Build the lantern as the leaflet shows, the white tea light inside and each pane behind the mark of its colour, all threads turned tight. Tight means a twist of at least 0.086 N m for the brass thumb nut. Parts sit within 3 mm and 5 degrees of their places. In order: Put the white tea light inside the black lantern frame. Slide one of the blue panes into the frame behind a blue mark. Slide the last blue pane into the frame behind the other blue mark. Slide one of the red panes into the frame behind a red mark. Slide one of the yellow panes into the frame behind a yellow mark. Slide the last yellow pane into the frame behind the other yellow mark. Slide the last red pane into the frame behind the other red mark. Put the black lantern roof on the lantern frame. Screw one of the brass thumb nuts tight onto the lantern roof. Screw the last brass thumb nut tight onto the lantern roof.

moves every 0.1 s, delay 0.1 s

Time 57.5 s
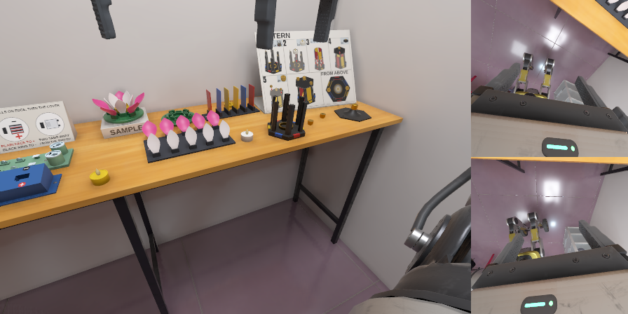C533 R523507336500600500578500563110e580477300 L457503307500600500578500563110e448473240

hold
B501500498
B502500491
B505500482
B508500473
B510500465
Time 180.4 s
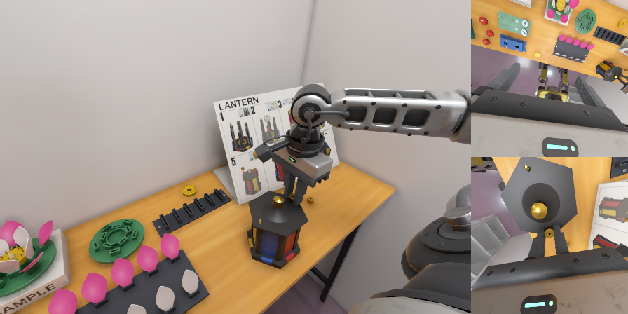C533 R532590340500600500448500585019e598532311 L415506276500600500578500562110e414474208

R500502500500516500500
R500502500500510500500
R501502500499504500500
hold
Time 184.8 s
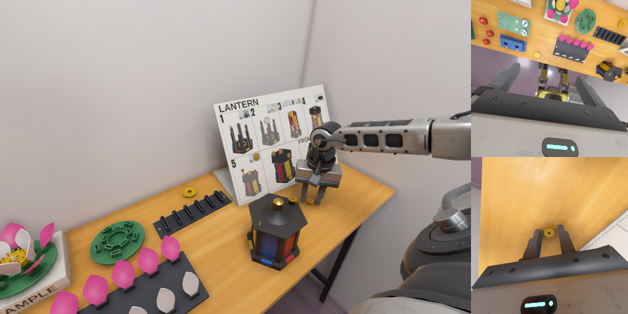C533 R556620367500600500403500525032e596538313 L415508276500600500578500562110e414475207

R500500500500500500468
hold
hold
hold
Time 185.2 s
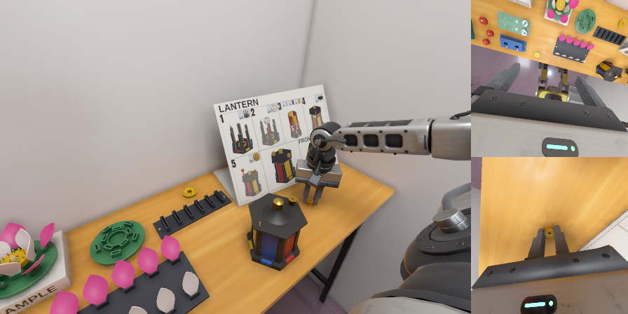C533 R556620367500600500403500525019e596538313 L415508276500600500578500562110e414475207

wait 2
R500492500
R500483500500498500500
R500475500500492500500
R500471500499484500500
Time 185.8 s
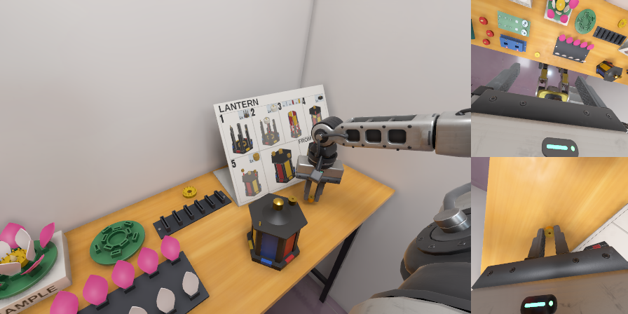C533 R556614367500600500402500520019e597535312 L415508276500600500578500562110e414475207

R500470500499476500500
R500471500500470500500
R500471500500467500500
R500472500500467500500
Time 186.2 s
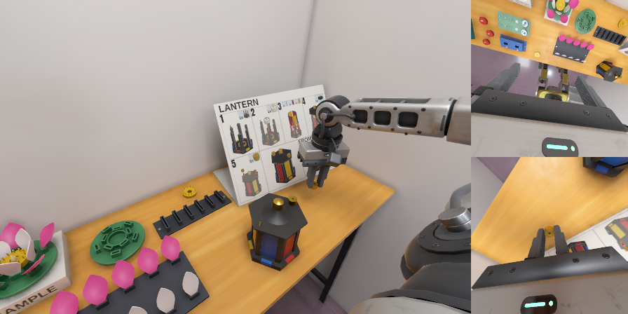C533 R556602367500600500401500484019e598532311 L415508276500600500578500562110e414475207

R498474499500467500500
R497476497500467500500
R496478496500467500500
R495479495500467500500
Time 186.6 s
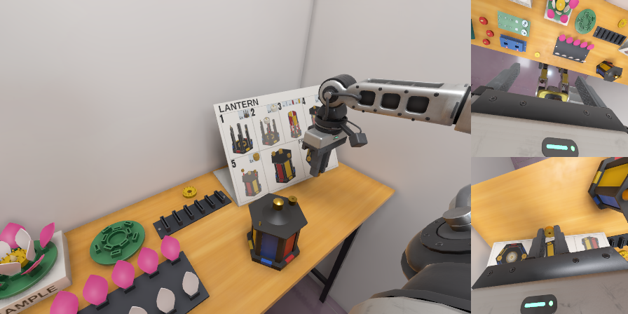C533 R555590366500600500425500434019e599530309 L415508276500600500578500562110e414475207

R493482493500467500500
R491484491499467500500
R489487490499467500500
R487489489500466500500
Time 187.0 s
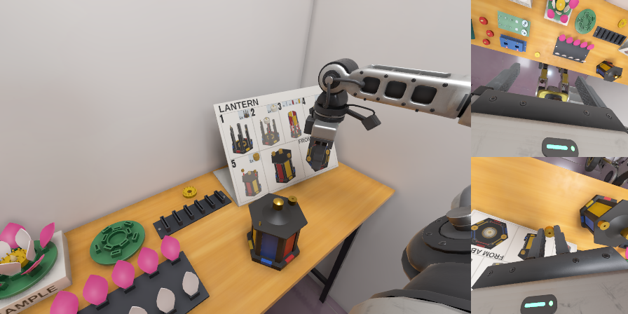C533 R551583362500600500466500406019e599529309 L415508276500600500578500562110e414475207

R486491487500467500500
R485493485500467500500
R484495483500467500500
R482497482500467500500
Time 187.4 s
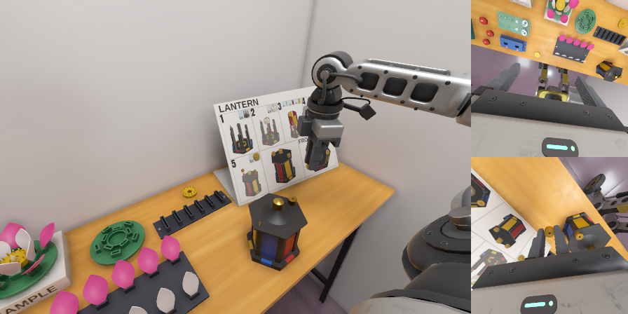C533 R545580357501600500510500401019e599529309 L415508276500600500578500562110e414475207

R481499482499467500500
R480500481499467500500
R480500480500467500500
R480500480500467501500
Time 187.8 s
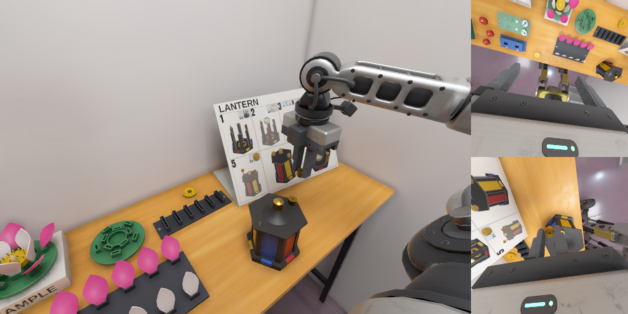C533 R535579347501600501562500421019e597533312 L415508276500600500578500562110e414475207

R480500480499467500500
R479500480500468500500
R479500481500468500500
R480500481500467500500
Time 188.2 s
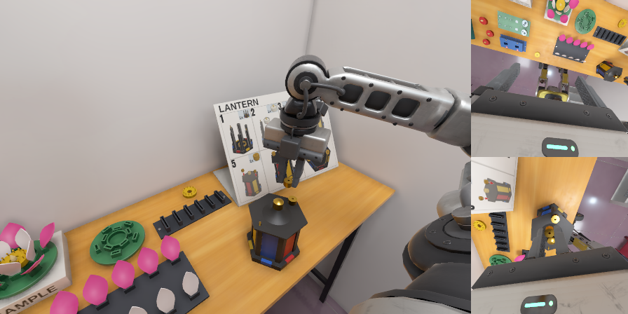C533 R527579340500600501589500455019e595537315 L415508276500600500578500562110e414475207

R480500480500467500500
R480500480499468500500
R481500481499469500500e480514513
R482501483500470500500e484507511
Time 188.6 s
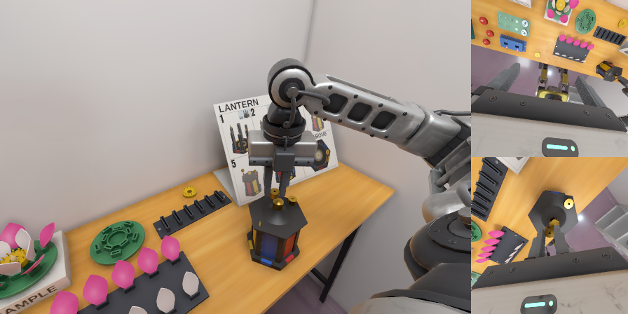C533 R518579330500600500600500509019e585547322 L415508276500600500578500562110e414475207

R485501486500475500500e488504509
R489503489500481500500e492502506
R494507494500489500500e498500502
R497509497e501498500
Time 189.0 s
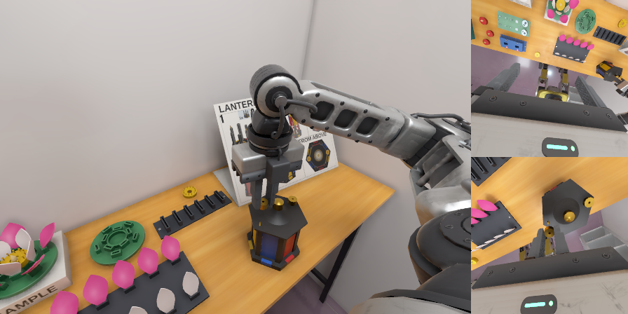C533 R513581326500600501593500537019e581548325 L415508276500600500578500562110e414474207

R499506499
R500502500
hold
hold
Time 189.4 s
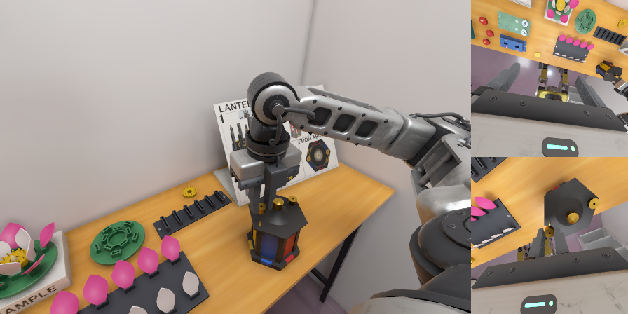C533 R512582325500600500593500538019e582548325 L415508276500600500578500562110e414475207

hold
R500507500
R500514499
R500516499
R500514500
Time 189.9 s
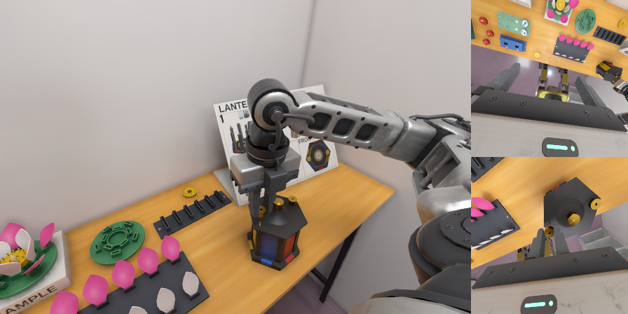C533 R512586325500600500593500537019e583548324 L415508276500600500578500562110e414475207

R500511500
R500507500
R500504500
hold
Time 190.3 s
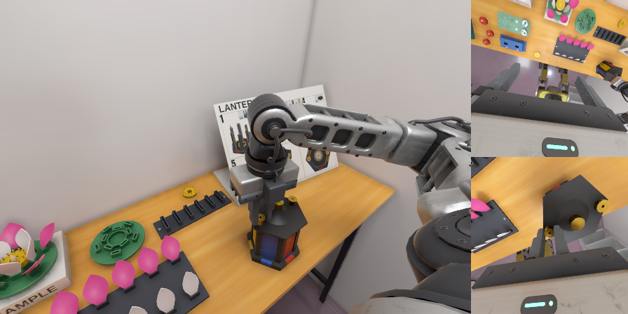C533 R512590325500600500593500537019e583549324 L415508276500600500578500562110e414475207

hold
R500500500
hold
R500500500499500500500
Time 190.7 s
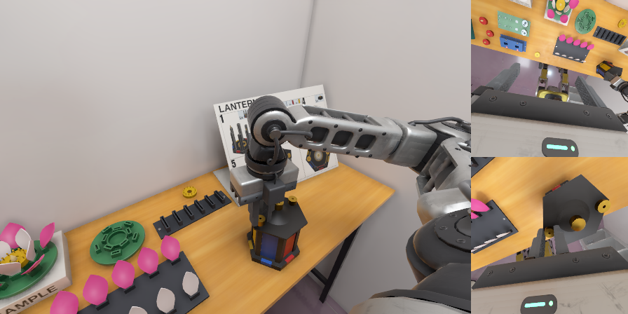C533 R512591325500600500593500537019e583549323 L415508276500600500578500562110e414475207

R500501500
R500503500
R500503500
R500503501500510500500
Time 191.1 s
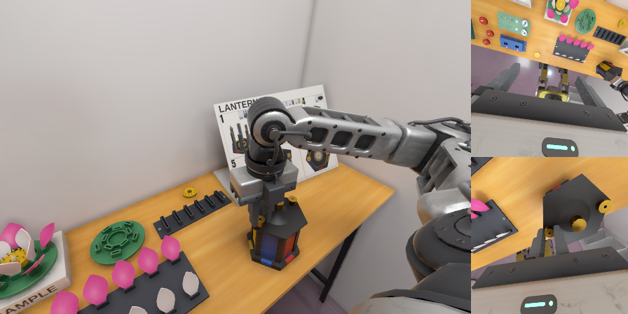C533 R512591325500600500593500537019e583549323 L415508276500600500578500562110e414475207

R500503501500531500500
R500503500500547500500
R500503500500553500500
R500503500500554500500
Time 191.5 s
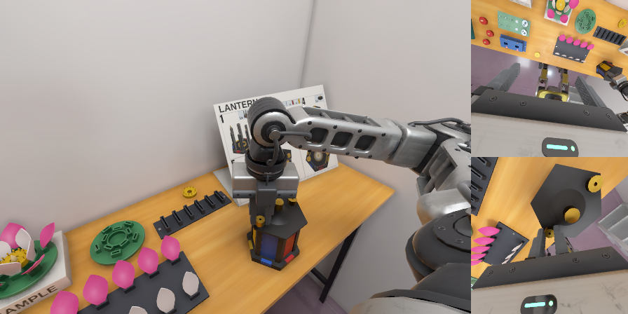C533 R512591325500600500598500479018e583549323 L415508276500600500578500562110e414475207

R500503500500554500500
R499503500500554500500
R499503500500554500500
R499503500500554500500
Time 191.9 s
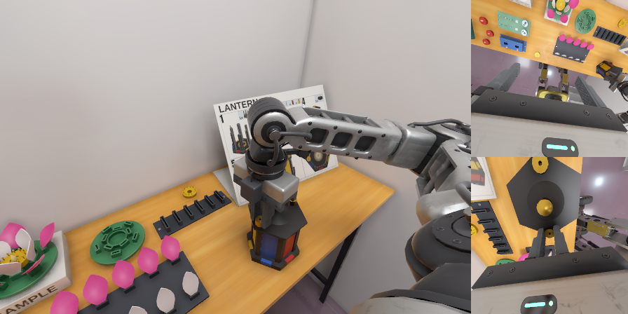C533 R513591325500600500553500415018e583550323 L415508276500600500578500562110e414475207

R499503501500554500500
R499503501500554501500
R499503501501554501500
R499503501501554500500
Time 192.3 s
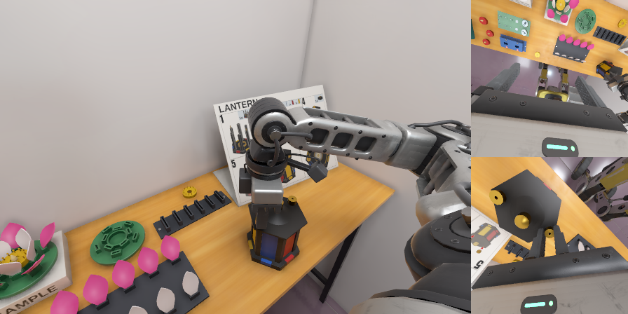C533 R513591325500600500476500403018e584550323 L415508276500600500578500562110e414475207

R499503502500554500500
R499503502500554500500
R499503502500555500500
R499503502500555500500
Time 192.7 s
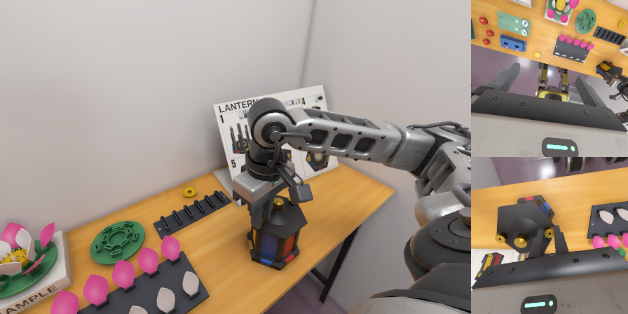C533 R513591325500600500414500449018e583551323 L415508276500600500578500562110e414475207

R499503502501554500500
R500503502501554500500e501498500
R500503503500554500500
R500503503500554500500
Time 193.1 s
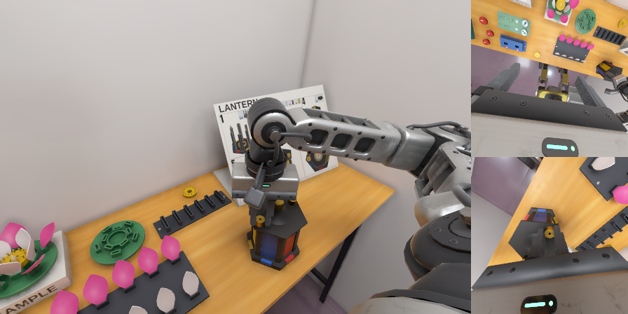C533 R512591325500600499404500526018e583550324 L415508276500600500578500562110e414475207

R500503502500555500500
R500503502501555500500
R501503502500554499500
R501503502500544499500
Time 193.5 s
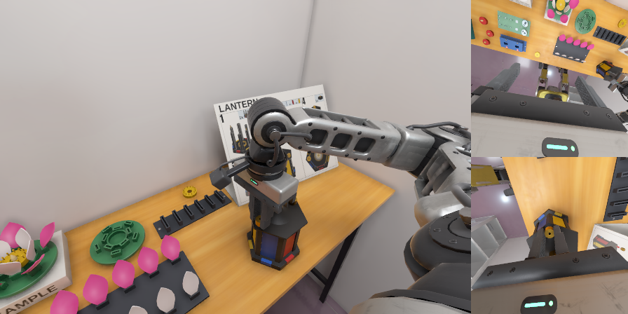C533 R512591325500600500444500583018e583551323 L415507276500600500578500562110e414475207

R501503502500523500500
R501503502500507500510
hold
hold
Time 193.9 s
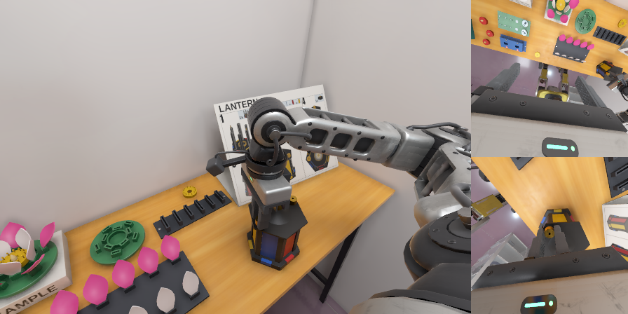C533 R512592325500600499471501596028e583551323 L415508276500600500578500562110e414475207

hold
R500500499501490500500
R500500500501469500500
R500500500500452500500
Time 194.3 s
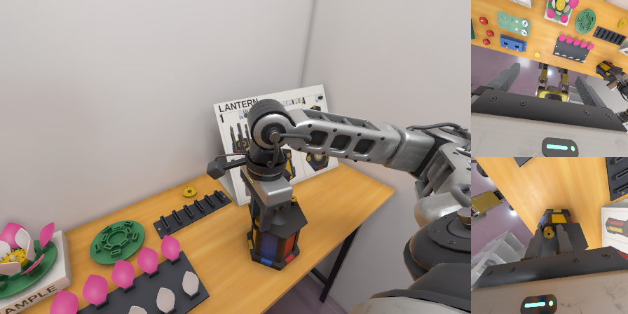C533 R512592325500600500459500591028e583551323 L415507276500600500578500562110e414475207

R500500500500447500500
R500500500500446500500
R500500500500445500500
R500500500500445500500
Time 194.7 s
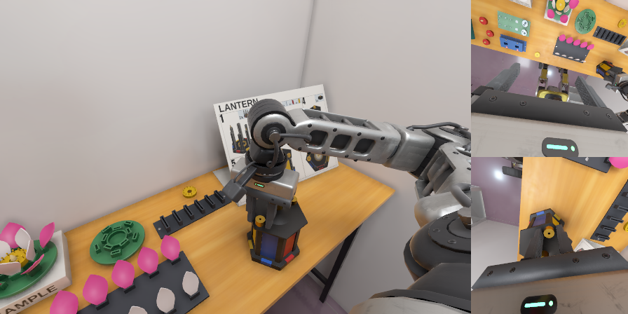C533 R512592325500600500403500525028e583551323 L415507276500600500578500562110e414475207

R500500500500446500500
R500499500500446500500
R500499500500446500500
R500500500501446500500
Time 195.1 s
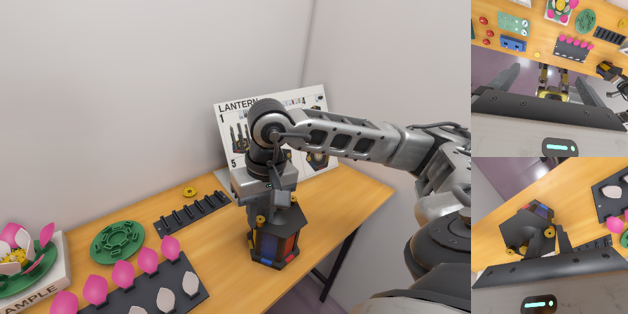C533 R512592325500600500410500456028e583551323 L415507276500600500578500562110e414475207

R500500500501445500500
R500500500500445500500
R500500500500446500500
R500500500500446500500e501495500
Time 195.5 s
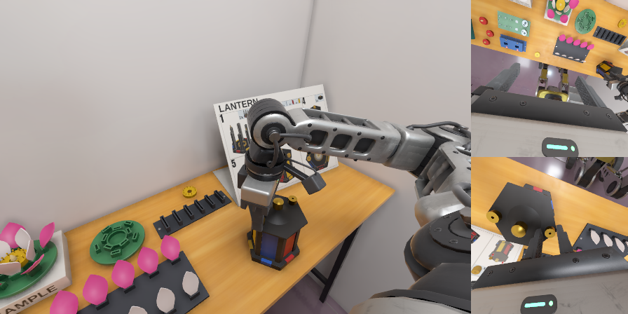C533 R512592325500600500480500402028e583550323 L415507276500600500578500562110e414475207

R500499500500446500500
R500500500500446500500
R500500500500445500500
R500500500500445500500
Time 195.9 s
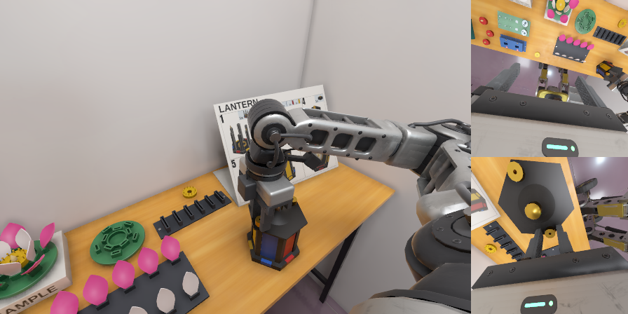C533 R512592325500600500558500419028e584549323 L415508276500600500578500562110e414475207

R500499500500446500500
R500500500500446500500
R500500500500446500500
R500500500500446500500
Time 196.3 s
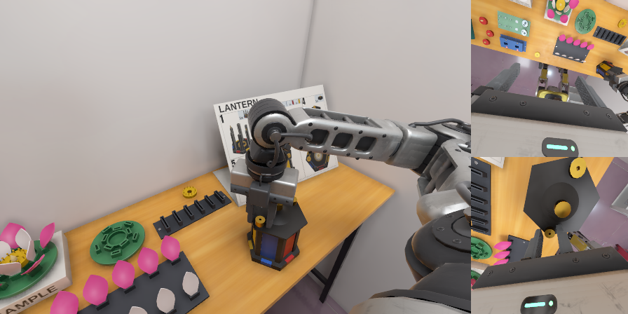C533 R512592325500600500599500486028e584549323 L415508276500600500578500562110e414475207

R500500500500445500500
R500500500500445500500
R500500500500446500500
R500500500500456500500
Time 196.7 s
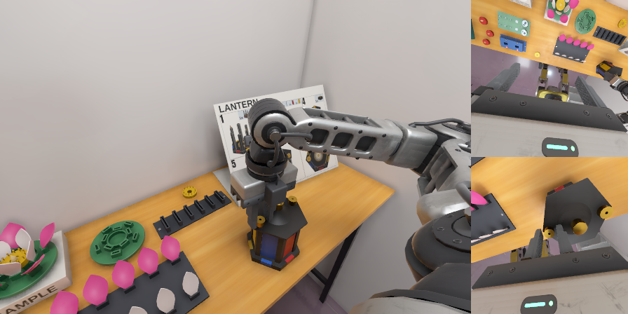C533 R512592325500600500578501563028e584549323 L415508276500600500578500562110e414475207

R500500500500477500500
hold
hold
R500500500501500500472
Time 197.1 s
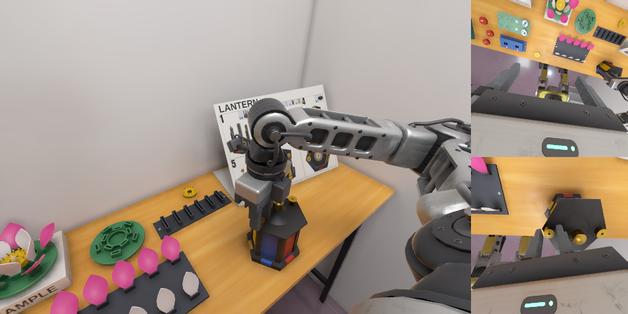C533 R512592325500600499563501577028e584549323 L415508276500600500578500562110e414475207

hold
hold
hold
hold
hold
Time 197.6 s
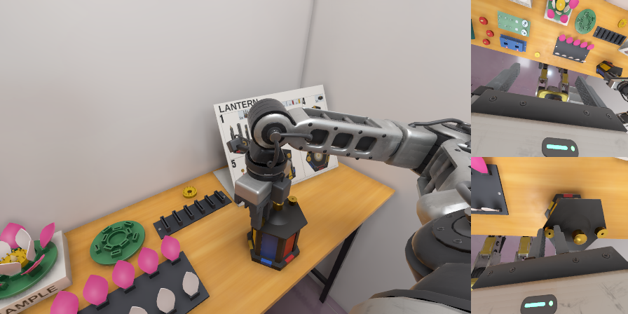C533 R512592325500600500563500578019e584549323 L415508276500600500578500562110e414475207

R501500501500523500500
R501500501500546500500
R500500501500554500500
R500500500500555500500
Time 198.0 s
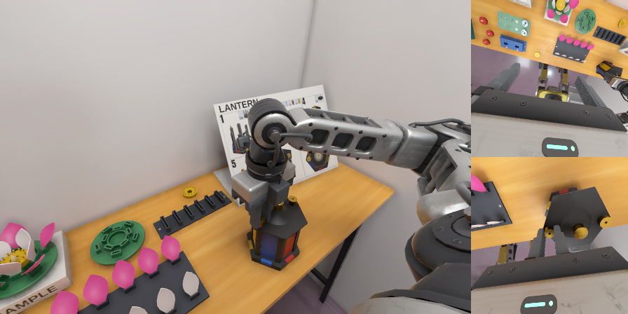C533 R512592325499600500585500553019e584549323 L415508276500600500578500562110e414475207

R500500500499555500500
R500500500499554500500
R500500500500554500500
R500500500500555500500
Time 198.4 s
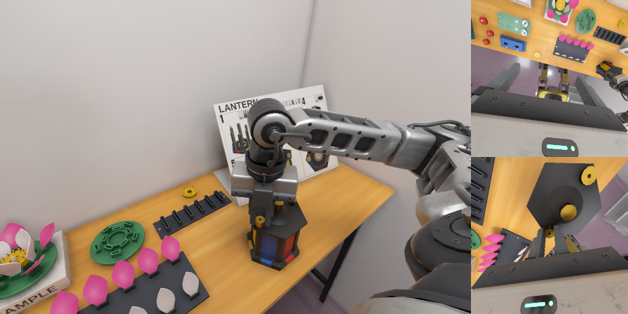C533 R512592325500600500597500474018e583550323 L415508276500600500578500562110e414475207

R500500500500555500500e501497500
R500500501500554500500
R500500501500554500500
R500500501500555500500
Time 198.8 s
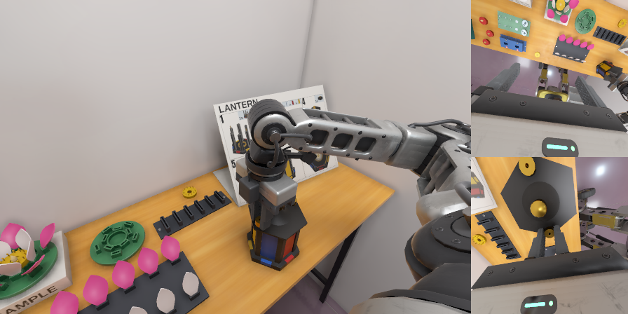C533 R513592325500600500547500412018e584550323 L415508276500600500578500562110e414475207

R500500501500555500500
R500500500500555500500
R500500500500554500500
R500500500500554500500
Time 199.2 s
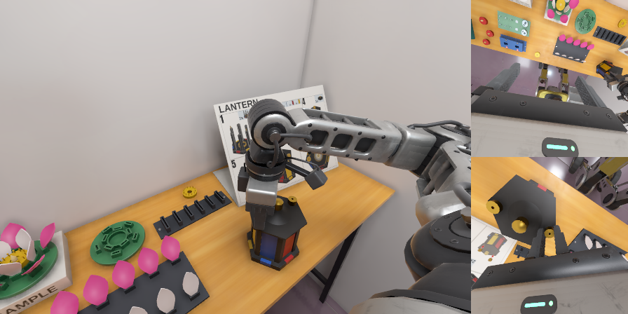C533 R512592325500600500458500409018e583550323 L415508276500600500578500562110e414475207

R500500500500555500500
R500500501500555500500
R501500501500554500500
R501500500500554500500
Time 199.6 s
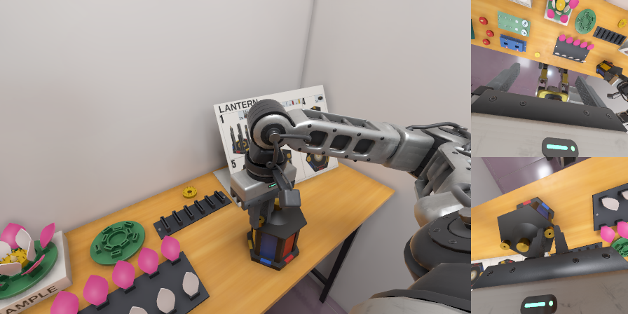C533 R512592325500600500405500468018e583551323 L415508276500600500578500562110e414475207

R501501500500555500500
R501501500499555500500
R501500500499554500500
R501500500500554499500
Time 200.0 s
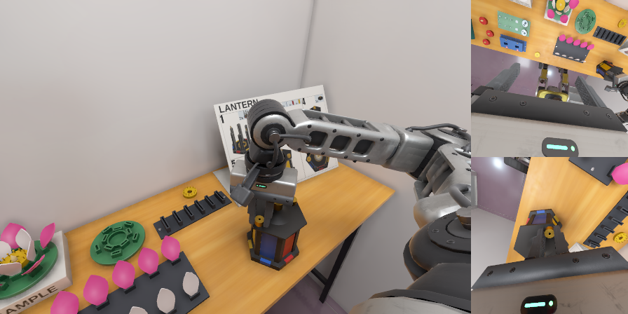C533 R512592325499600500412500547018e583552323 L415508276500600500578500562110e414475207

R501500500500555499500e500498501
R501500500500551500500
R501500500500532500500
R501500500500511500510
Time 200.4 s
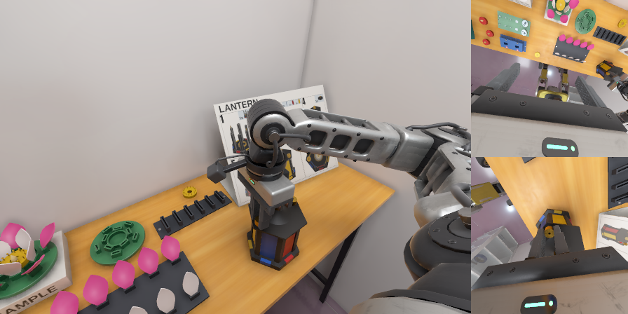C533 R512592325500600500468500595018e583551323 L415508276500600500578500562110e414475207

R501500500500502500509
hold
hold
R500501499500496500500
